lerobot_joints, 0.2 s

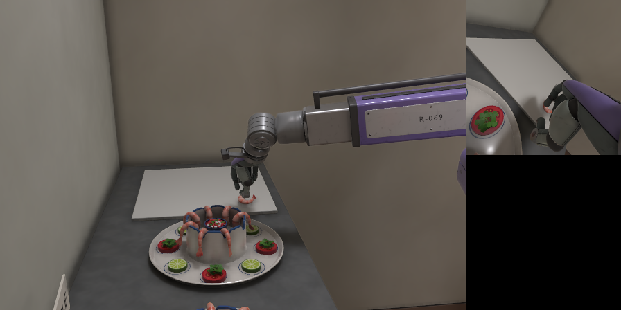R joints -5 82 76 -35 -66 72, 673 -32 70, 0 1 -100, 55 -83 -1, 10, tips 18 27 104, 18 68 105, 7 37 86, -9 31 78, -18 32 70. Torso joints 703. Base. Camera 396 1002 532, 26 -91 -31, -96 -27 -1
{"j1.pos": -5.2, "j2.pos": 81.6, "j3.pos": 75.8, "j4.pos": -34.7, "j5.pos": -66.2, "j6.pos": 71.7, "grip.pos": 10, "thumb_x.pos": 17.9, "thumb_y.pos": 27.5, "thumb_z.pos": 103.7, "index_x.pos": 18.1, "index_y.pos": 67.7, "index_z.pos": 105.0, "middle_x.pos": 6.6, "middle_y.pos": 36.6, "middle_z.pos": 86.3, "ring_x.pos": -8.5, "ring_y.pos": 31.3, "ring_z.pos": 78.3, "little_x.pos": -17.9, "little_y.pos": 32.1, "little_z.pos": 69.9, "t1.pos": 703.3, "forward.pos": 0.0, "left.pos": 0.0, "turn_left.pos": 0.0}

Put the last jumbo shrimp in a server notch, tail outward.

{"j1.pos": -4.4, "j2.pos": 80.9, "j3.pos": 110.3, "j4.pos": -37.5, "j5.pos": -76.5, "j6.pos": 86.9, "grip.pos": 10, "thumb_x.pos": 17.8, "thumb_y.pos": 27.4, "thumb_z.pos": 103.7, "index_x.pos": 18.0, "index_y.pos": 67.8, "index_z.pos": 105.0, "middle_x.pos": 6.6, "middle_y.pos": 36.5, "middle_z.pos": 86.1, "ring_x.pos": -8.5, "ring_y.pos": 31.1, "ring_z.pos": 77.8, "little_x.pos": -17.6, "little_y.pos": 32.2, "little_z.pos": 70.1, "t1.pos": 703.3, "forward.pos": -0.1, "left.pos": 0.1, "turn_left.pos": 0.0}
